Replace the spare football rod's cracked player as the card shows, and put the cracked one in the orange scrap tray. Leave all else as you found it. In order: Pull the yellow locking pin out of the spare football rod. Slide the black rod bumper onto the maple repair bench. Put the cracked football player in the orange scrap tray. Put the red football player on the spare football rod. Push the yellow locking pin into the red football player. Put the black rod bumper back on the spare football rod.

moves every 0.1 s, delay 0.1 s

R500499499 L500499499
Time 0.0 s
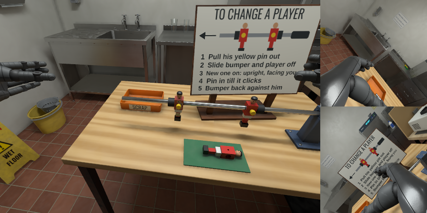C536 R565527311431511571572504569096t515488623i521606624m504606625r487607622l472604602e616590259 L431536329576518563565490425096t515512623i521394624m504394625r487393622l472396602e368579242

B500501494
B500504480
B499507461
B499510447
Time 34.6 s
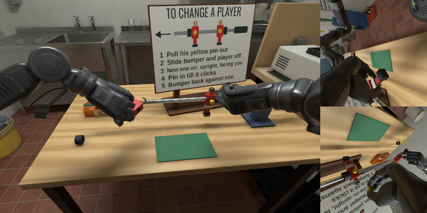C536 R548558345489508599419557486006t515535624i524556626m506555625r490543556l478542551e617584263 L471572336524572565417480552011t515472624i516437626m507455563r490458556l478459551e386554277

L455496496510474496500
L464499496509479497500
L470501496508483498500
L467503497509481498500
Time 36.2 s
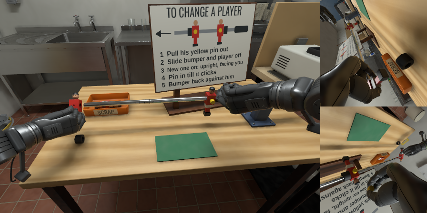C536 R548557345489508599419557486005t517535624i524557626m506554625r490543556l478542551e617584263 L426583347484523596401495485011t515472624i516437626m507455563r490458556l478459551e363561236

hold
Rt502522492
L503499499501501500500
L508499499501502499500
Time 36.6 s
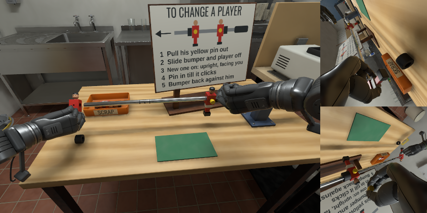C536 R548557345489508599419557486005t517535624i524557626m506554625r490543556l478542551e617584263 L426583347484524596401495485011t515472624i516437626m507455563r490458556l478459551e363561236

L513499499501503498500
L514498500501501499500
L511498500
L506498500
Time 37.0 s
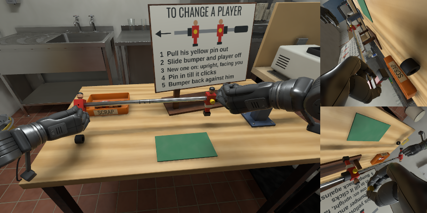C536 R548557345489508599419557486006t517535625i524557626m506554625r490543556l478542551e617584263 L430583347486522596401497487011t516472624i516437626m507455563r490458556l478459551e364562238

hold
hold
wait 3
L502499499
hold
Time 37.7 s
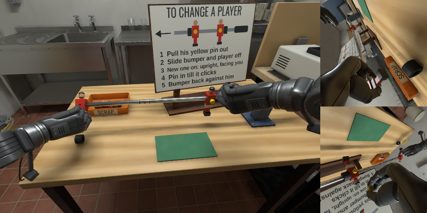C536 R548557345489508599419557486006t517535625i524557626m506554625r490543556l478542551e617584263 L431583347486522596401497487011t516472624i516437626m507455563r490458556l478459551e364563239

Rt501522491m500495497
L501499499
hold
hold
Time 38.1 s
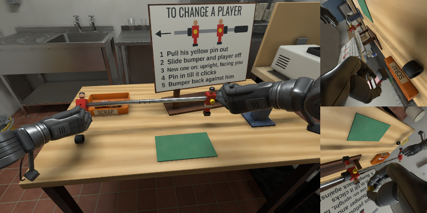C536 R548557345489508599419557486006t516535624i524557626m507555625r490543556l478542551e617584263 L432583347486522596401497487011t516472624i516437626m507455563r490458556l478459551e364563239

L512499500
L526499501500501500500
L543499503e512511532
L553499504
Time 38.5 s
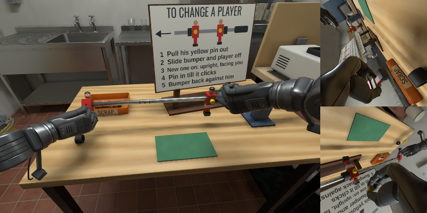C536 R548557345489508599419557486006t516535624i524557626m507555625r490543556l478542551e617584263 L438583348487522597401497487011t516472624i516437626m507455563r490458556l478459551e365565243

L559498504
L560499504
L560498504
L559499504
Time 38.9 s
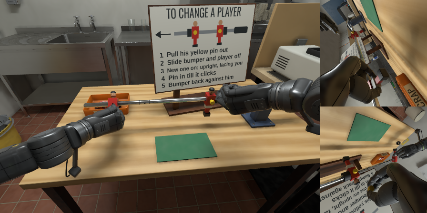C536 R548558346489508599419557486006t516535624i524557626m507555625r490543556l478542551e616585263 L461584350487523597401497487011t516472624i516437626m507455563r490458556l478459551e374572260

L553499503e539513541
L545499502e535509533
L534498502e527506523
L523498501e520504515
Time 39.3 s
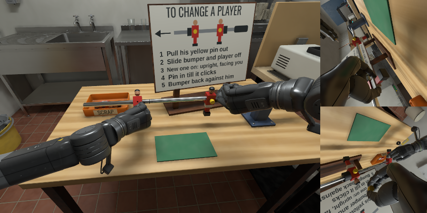C536 R548557345489508599419557486006t516535624i524557626m507555625r490543556l478542551e616584263 L481583352487522597401497487011t515472624i516437626m507455563r490458556l478459551e389578276

L511499500e510502507
Le503501502
L499499499
hold
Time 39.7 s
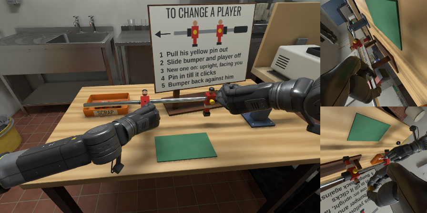C536 R548558345489508599419557486006t516535624i524557626m507555625r490543556l478542551e616584263 L486584353487522597401497487011t515472624i516437626m507455563r490458556l478459551e394579281

hold
hold
hold
L499499499
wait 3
L498499498
L497499498
hold
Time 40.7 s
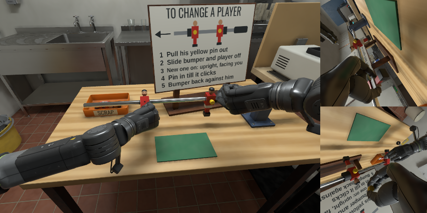C536 R548558345489508599419557486006t516535624i524557626m507555625r490543556l478542551e616584263 L485584353487522597401497487011t515472624i516437626m507455563r490458556l478459551e394579280

hold
hold
L499499499501500500500t501491498i501509497
Rt501522492m499495498 L499499499502500500500t500501500i500501500
Li500499500
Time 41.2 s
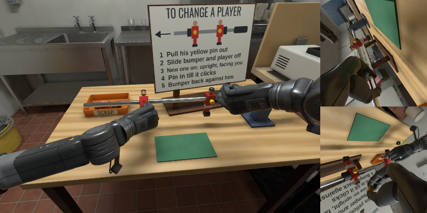C536 R548558345489508599419557486006t516535624i524557626m507555625r490543556l478542551e616584263 L485584352487522597401497487011t515472624i516437626m507455563r490458556l478459551e393579280

L500498497t500501500i500499500
Rm500493497 L501496488t500501500i500498500
L502493477499499500500t500502500i500498500
L500490466496498497500t500508500i500491500m500501504r500501504l500500502
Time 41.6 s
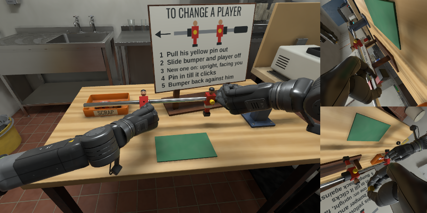C536 R548558345489508599419557486005t514535624i524556626m506555625r490543556l478542551e616584263 L485583351487521597401497487015t515475624i516434626m507455563r490458556l478459551e393580280

L496488462491496494500t500513500i500486500m500500506l500501503
L485488468483491488500t500509500m500500506r501503504l501502506
R498500499 L473489478475486482500m500500506r500501505e489485495
R488503498 L463492487472481477500i500499500m500501505l500500503
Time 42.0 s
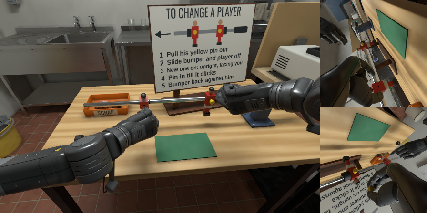C536 R548558345489508599419557486005t514535624i524556626m506555625r490543556l478542551e616584263 L483580338484534593402503482032t515485624i515421626m507456569r490460560l478460554e392579279

R475507496 L458495492473479476500r500499503l500500502
R459512494 L453500494475475475500r500500502l500500502
R449515492t504521492 L451504495479473475500r500500502
R444517491 L455506496484475479500
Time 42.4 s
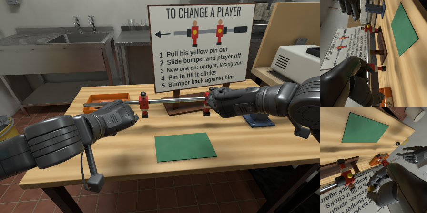C536 R540561344489508599419557486005t514535624i524556626m506555625r490543556l478542551e612587267 L467580333478571568416522450033t515486624i516420626m507457574r490460565l478461558e384575273

R442517491e463512526 L462506497489479483500
R443518491 L470506498492482487500
R443518491499500500500 L472506499493483489500
R443518493 L464508500492478486500e486495479
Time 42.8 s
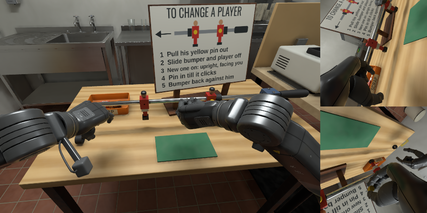C536 R517568341490508599419557487006t515535624i524556626m506555625r490543556l478542551e598592277 L451583331482586547442529424033t515486624i516420626m507457574r490460566l478460559e377575263

R443517496 L455512502490472482500
R448514503 L454515506489470481500
R454512510e461503511 L458516511491471482500
R469507514 L469515514493476486500
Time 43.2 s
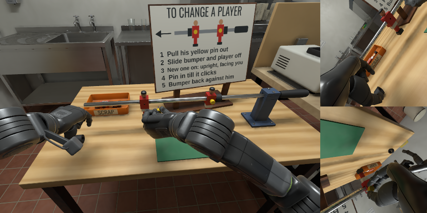C536 R495575340490509599419557486006t515535624i524556626m506555625r490543556l478542551e579597284 L435588331489595530479527406033t515486624i516420626m507457574r490460566l478460559e372573254

R483504512 L479512514495481490500
R495501507 L491507509497489495500
Rt505522492
hold
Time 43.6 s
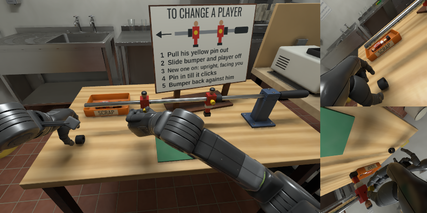C536 R486578345490509599419557486006t515535624i524556626m506555625r490543556l478542551e571597286 L426594336498598520509520403033t515486624i516420626m507457574r490460566l478460559e372575253

hold
hold
R501499500
hold
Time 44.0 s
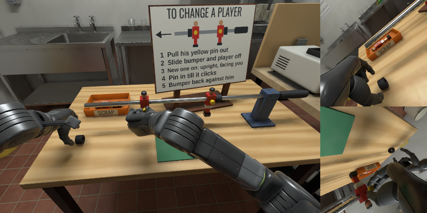C536 R485578345490509599419557486006t515535624i524556626m506555625r490543556l478542551e571597286 L426594336497598520510520403033t515486624i516420626m507457574r490460566l478460559e372575253

L502498500
L503498500
L502498499
hold
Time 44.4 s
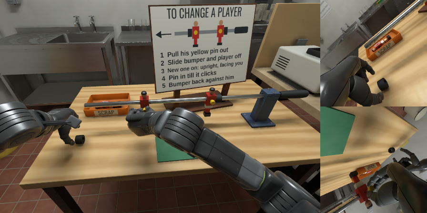C536 R485578345490509599419557486006t515535624i524556626m506555625r490543556l478542551e571597286 L426594337497598520509520403033t515486624i516420626m507457574r490460566l478460559e372575254

hold
hold
R500499500 L501509503t500495500i500505499
R499499502 L500519507
R499500504 L500524507t500495500i500505500
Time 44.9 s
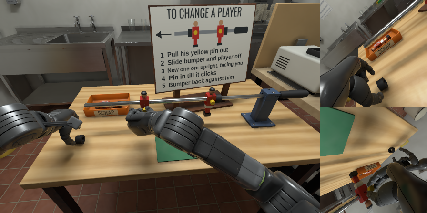C536 R485578346490509599419557486006t515535624i524556626m506555625r490543556l478542551e571597286 L426597337497598520509520403029t515484624i516423625m507457574r490460566l478460559e372576254

R500499504 L500520505t500496500i500504500
R501498503 L501511502501500500500t500496500i500504500
R501498502 L501503500t500496500i500505500
Lt500496500
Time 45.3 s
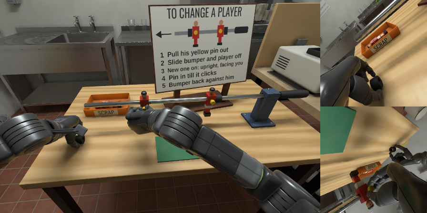C536 R485578347490509599419557486006t515535624i524556626m506555625r490543556l478542551e571597286 L426604339498598521509521403021t515479624i516428625m507457574r490460566l478460559e373579253

R501499501 Lt500496500i500504500
Lt500496500i500504500
Lt500495500i500505500
Lt500497499i500503499
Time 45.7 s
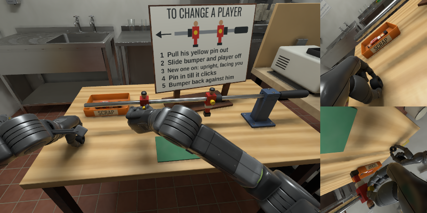C536 R485578348490509599419557486006t515535624i524556626m506555625r490543556l478542551e571597287 L426604339498598521509521403015t515475625i516432626m507457574r490460566l478460559e372579253

Lt500491497i501509497m500500498r500499498l501500499
Lt501485495i502515495m500500497r500500497l501500497
Lt501483496i502515496m500500497r500500497
Li502515496m500500497r500500497l501500498
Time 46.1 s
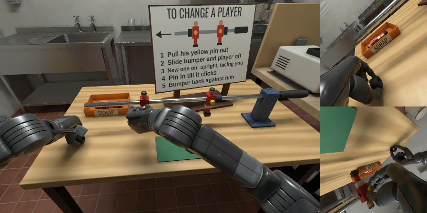C536 R485578348490509599419557486006t515535624i524556626m506555625r490543556l478542551e571597287 L426604339497598521509521403013t515474624i516434625m507457572r490460564l479460557e372579253

Lt501484496m500500497r500500497l501500498
Lm500500497r500500497l500500498
R502498499 Lm500500497r500500497l500500498
hold
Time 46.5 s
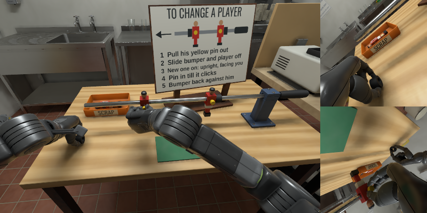C536 R485578348490509599419557486006t515535624i524556626m506555625r490543556l478542551e571597287 L426604339497598521509521403013t515473624i516434625m507457568r490460560l479460555e372579253

Lm500500497r500499497l500499498
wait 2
R502499500 Lm500499498r500499499l500499499
R503498500
R503498502
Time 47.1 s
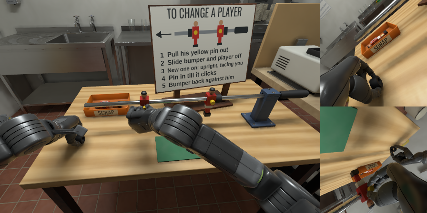C536 R485578348489509599419557486006t515535624i524556626m506555625r490543556l478542551e571596287 L426604339497598521509521403013t515473624i516434625m507456564r490459557l478459552e372579253

R501498503 Lm500499499r499499499l500500499
hold
R501499501
L501499499
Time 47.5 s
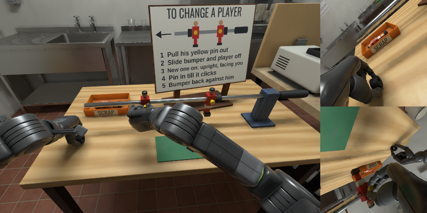C536 R486578349489509599419557486005t515535624i524556626m506555625r490543556l478542551e571596287 L426604340497598521509521403014t515473624i516434625m507455562r490458556l478459551e372579253

hold
hold
R501499504 L500489503505500500500
R502499508 L499479508510500501500
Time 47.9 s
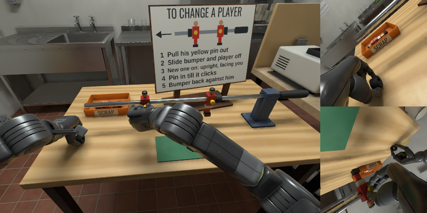C536 R486578349489509599419557486006t515535624i524556626m506555625r490543556l478542551e571596287 L426604339497598521509521403014t515473624i516434625m507455562r490458556l478459551e372579253

R502499511 L498467514517500502500
R502500512 L498459519521500502500
R502500512501501500500 L500455522523500502500e501497503
L503457521520500502500
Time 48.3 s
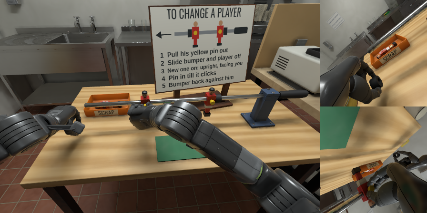C536 R485578352489510599419557485005t516535624i524556626m506554625r490543556l478542551e571596288 L425592346496591540509540409014t515473624i516434625m507455562r490458556l478459551e372578253

R502499504 L507465515513500501500
R502499501 L509474510
R501499498 L507486505
R501499496 L503494501
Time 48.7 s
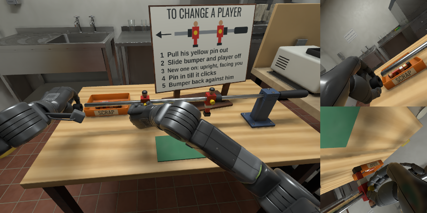C536 R485578353490509599419557486005t516535624i524556626m506554625r490543556l478542551e571596288 L427578353494582557508557418014t515473624i516434625m507455562r490458556l478459551e374578257

R501499496
hold
hold
hold
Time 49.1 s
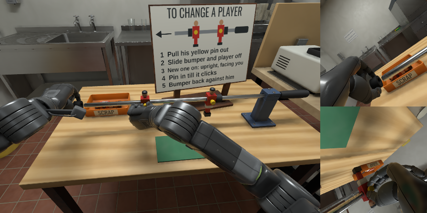C536 R486578351490509599419557487006t516535625i524556626m506555625r490543556l478542551e571596287 L427576353494582557508557418014t515473624i516434625m507455562r490458556l478459551e375577257

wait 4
L501498498
hold
hold
hold
R501499499
hold
hold
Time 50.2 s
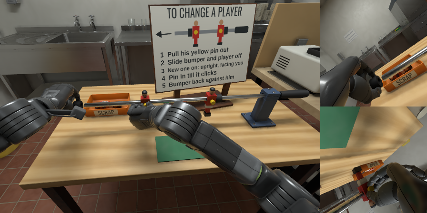C536 R486578352490509599419557487006t516535625i524556626m506555625r490543556l478542551e571596287 L427576352494582557508557418014t515473624i516434625m507455562r490458556l478459551e374577257

hold
R501499499
hold
Lt503484496r500499500
hold
Rt502516495i497488496m500496498 L502499499
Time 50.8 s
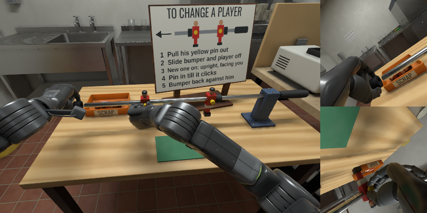C536 R485578352490509599419557487006t516535625i524556626m506555625r490543556l478542551e570596287 L427576352494582557508557418014t516473624i516434625m507455562r490457556l478459551e374577257

R501499498499501500500t501505499i499497499m500499500e501496502 L505499499501499500500
R501498497t500499500i500501500m500501500e502493503 L509499499
R502498497499501500500t500499500i500501500m500501500 L511499500
Rt500499500i500502500m500502500 L511498500t500485495
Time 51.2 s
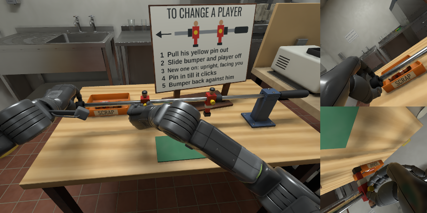C536 R486578351491510599419557487009t515533625i525558626m506556625r490543556l478542551e571595287 L429577353494582557509558419014t517473624i516434625m507455562r490457556l478459551e375578258

Rt500498499i500502499m500502499
Rt500495499i500506499m500507499r500499502l500499501
Rt500490499i499511499m500514499r500498504l501498503
Rt500486500i499515500m500518500r500499503l501498506
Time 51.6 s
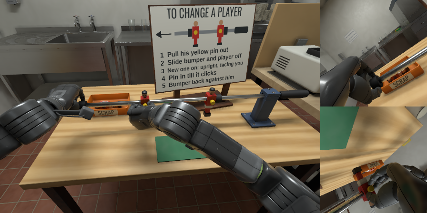C536 R486578351491510599419557487018t515529624i525563625m506561624r490542557l478541552e571594288 L431577353494582557509558419014t516473624i516434625m507455562r490457556l478459551e377579260

Rt500484500i499516500m500517500r500499506l500499504
R501499497t500487500i500513500m500513501
R502498488r500499505l500500502
R504497479r500500502 L503499499
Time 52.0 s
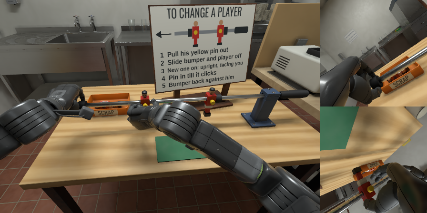C536 R486578351491510599419557487054t515512624i524581625m506582625r490541563l478540557e571594288 L431577353494582557509558419014t516473624i516434625m507455562r490457556l478459551e377579260

R511496475r500500502 L513499500
R521495475l501500501 L526498501
R535493478e531500490 L542498503
R546491481e541497487 L554498504
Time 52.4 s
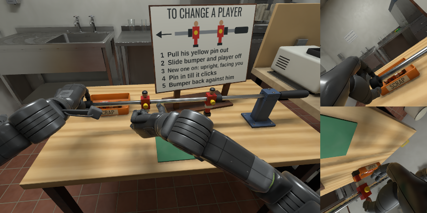C536 R491576341491510599419557487058t515510624i524583625m506584625r490540566l478540558e575596286 L438577354494582557509558419014t515473624i516434625m507455562r490457556l478459551e380581264

R553487484l500499501e546494484 L561499504
R554483486e546491482 L561499504500499500500
R552479488e544486480 L558498504
R552477489e544484478 L555498504
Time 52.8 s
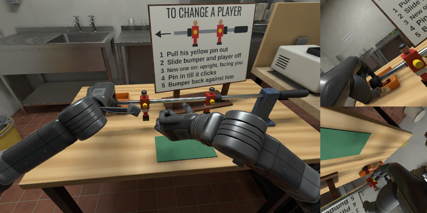C536 R511571335491510599419557487058t515510624i524583625m506584625r490540566l478539559e592594279 L460577356494582557509557419013t515473624i516434625m507455562r490457556l478459551e396585280

R552476490 L544499503
R548478491 L531499502
R538481493 L518499501
R526486494 L511499500
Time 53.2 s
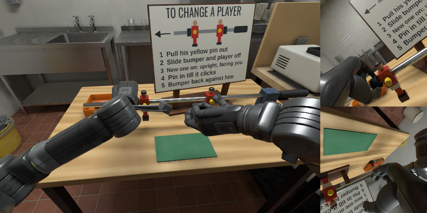C536 R531563332491510599419557487058t515510624i524583625m506584625r490540566l478539559e608588270 L476576357493582557509557419013t515473624i516434625m507455562r490457556l478459551e412585289

R513492497
L501499499
R500499500
hold
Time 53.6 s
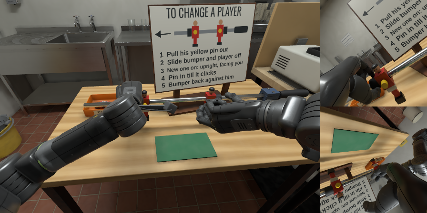C536 R536560331491510599419557487058t515510624i524583625m506584625r490540566l478539559e614585265 L478577358493582557510558419013t514473623i515434625m507455562r490457556l478459551e415585290

hold
hold
hold
R499499499 Lt503486497i502516495
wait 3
